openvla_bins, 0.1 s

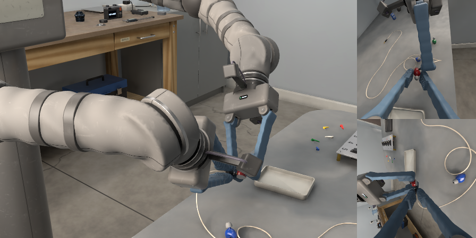R 77 91 692, 40 31 86, -17 95 -27, 3. L 117 93 703, -16 89 -43, -74 18 65, 16. Camera 1251, 0 -92 -39

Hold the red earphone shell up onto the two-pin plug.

129 128 127 128 128 128 0 128 128 128 128 128 128 0
